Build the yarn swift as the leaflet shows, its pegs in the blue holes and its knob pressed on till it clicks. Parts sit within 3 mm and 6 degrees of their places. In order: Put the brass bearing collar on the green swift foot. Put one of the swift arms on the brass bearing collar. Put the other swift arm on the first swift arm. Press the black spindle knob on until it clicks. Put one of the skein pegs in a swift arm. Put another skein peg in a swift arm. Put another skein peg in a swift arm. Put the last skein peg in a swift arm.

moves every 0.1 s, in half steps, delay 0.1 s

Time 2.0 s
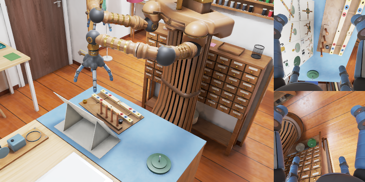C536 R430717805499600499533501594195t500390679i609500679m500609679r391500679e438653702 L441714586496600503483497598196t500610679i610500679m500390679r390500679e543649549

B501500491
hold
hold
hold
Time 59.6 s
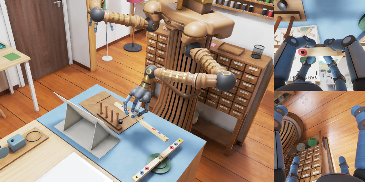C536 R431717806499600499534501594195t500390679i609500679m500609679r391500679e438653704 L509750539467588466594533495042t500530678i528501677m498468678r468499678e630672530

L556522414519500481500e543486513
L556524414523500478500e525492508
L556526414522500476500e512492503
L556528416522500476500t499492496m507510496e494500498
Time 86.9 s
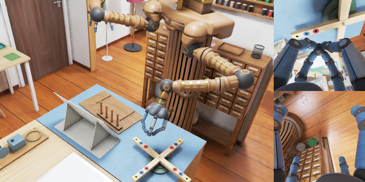C536 R431717806499600500534501594195t500390679i609500679m500609679r391500679e438653704 L534756511475591466596518478023t500520677i522499678m500478677r480499678e654675538

L525504462524470496500
L523504462524470494500
L523506462522470492500
L523506462521470490500e473500486
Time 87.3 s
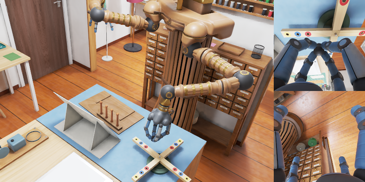C536 R431717806499600500534501594195t500390679i609500679m500609679r391500679e438653704 L539758503484596479598517504023t500520677i522499678m500478677r480499678e651677537

L525506462521470490500e471500486
L525506460519470491500e469498486
L524510464517470491500e463500485
L520514467515474489500
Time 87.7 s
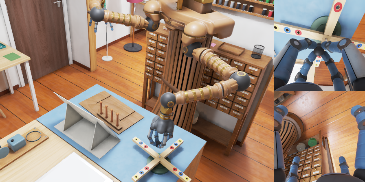C536 R431717806499600500534501594195t500390679i609500679m500609679r391500679e438653704 L545761494494600492596508528023t500520677i522499678m500478677r480499678e645676534

L518524473513478491500
L511532485508486493500
L504534496
L500522502
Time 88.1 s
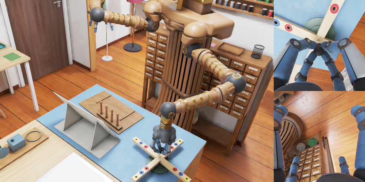C536 R431717806499600500534501594195t500390679i609500679m500609679r391500679e438653704 L547767489501600501591499542023t500520677i522499678m500478677r480499678e641680533

hold
hold
hold
hold
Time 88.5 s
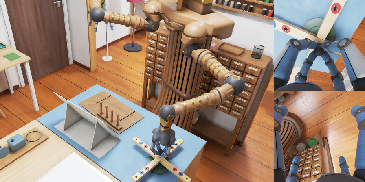C536 R431717806499600500534501594195t500390679i609500679m500609679r391500679e438653704 L547769489501600500591499541023t500520677i522499678m500478677r480499678e641681533

hold
hold
L500496504
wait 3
L500506504498500502500
L500514506498500504500
L502516506
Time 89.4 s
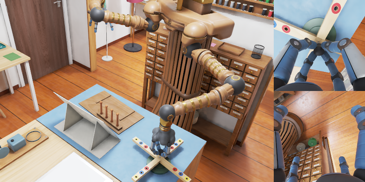C536 R431717806499600500534501594195t500390679i609500679m500609679r391500679e438653704 L547770490500600499591500541023t500520677i522499678m500478677r480499678e642682533

L502512504498500502500
L500508502
L498504500
L498502500
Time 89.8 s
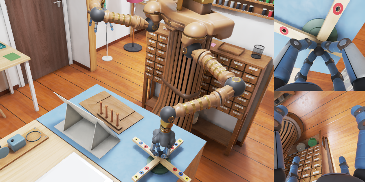C536 R431717806499600500534501594195t500390679i609500679m500609679r391500679e438653704 L547773490498600499591502541023t500520677i522499678m500478677r480499678e642684533

L500502500
L500504502e494498498
L500504504
hold
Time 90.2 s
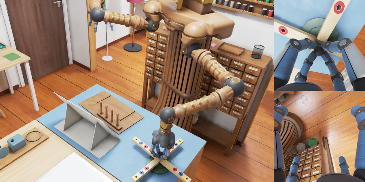C536 R431716806499600500534501594195t500390679i609500679m500609679r391500679e438652704 L547774489498600499591502541023t500520677i522499678m500478677r480499678e642684533

L502502504
hold
hold
L500504502
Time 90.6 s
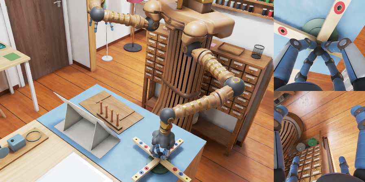C536 R431717806499600500534501594195t500390679i609500679m500609679r391500679e438652704 L547775489498600499591502541023t500520677i522499678m500478677r480499678e642684533

L500510502
L500512502
L502512502
L502516502t500475484i461500471m499539472r539500471
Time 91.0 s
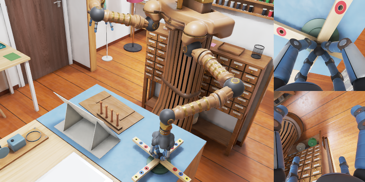C536 R431717807499600500534501594195t500390679i609500679m500609679r391500679e438652704 L547776489498600499591502541023t500520677i522499677m500478677r480499678e642686533

L502520502
hold
Lt500474482i462501472m500538472
L502510502
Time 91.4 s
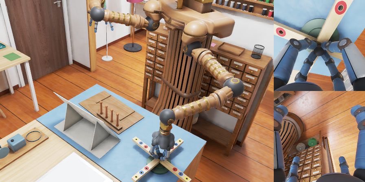C536 R431717807499600499534501594195t500390679i609500679m500609679r391500679e438652704 L547777489498600498591502541022t500520677i522499677m500478677r480499678e641686533

L502502502
L502496502
L502490502
hold
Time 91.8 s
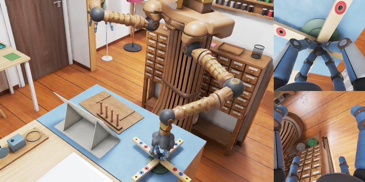C536 R431717806499600500534501594195t500390679i609500679m500609679r391500679e438652704 L547777489499600499591502541023t500520677i522499677m500478677r480499678e642686533

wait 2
L500490502
Lt500480487i470500480m500530480r531501479
Lt500493496i489500494m500511494r511500494
Lt500501500i500499500m500499500r499500500
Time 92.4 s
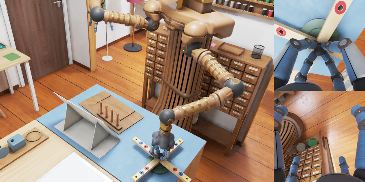C536 R431717806499600500534501594195t500390679i609500679m500609679r391500679e438652704 L547776489499600499591502541023t500521677i522500677m500478677r480499678e642686533

Lt500501500i501500500m500499500
Lt500501500i501500500m500499500r499500500
Lt500501499i501500499m500499499r499500499
Lt500505499i504500499m500495499r494500499
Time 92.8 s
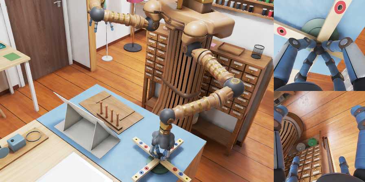C536 R431717806499600500534501594195t500390679i609500679m500609679r391500679e438652704 L547775489498600498591502541028t500523678i525499678m500475678r477500678e642685533

Lt500507500i506500500m500494500r492500500
Lt500505501m500495501
Li503500501
Lt500501501m500499501
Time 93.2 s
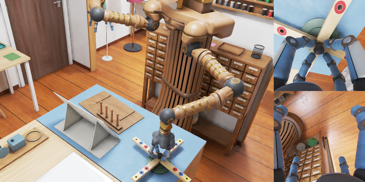C536 R431717806499600500534501594195t500390679i609500679m500609679r391500679e438652704 L547776489498600499591502541040t500530678i531499678m500470678r470500678e642685533

Lt500501501
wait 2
L500476504e498482498
L497452508498500502500
L484446525490504507500
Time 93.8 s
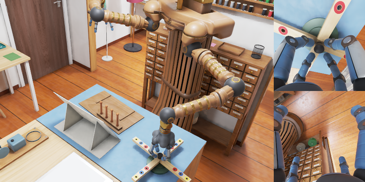C536 R431717806499600500534501594195t500390679i609500679m500609679r391500679e438653704 L547771490498600498591503541042t500531679i531499678m500469679r469500678e643682533

L469452542481510513500
L460466555475512516500
Re500500496 L456474559473514518500e523496510
Re500500496 L452478559471514520500e519500509
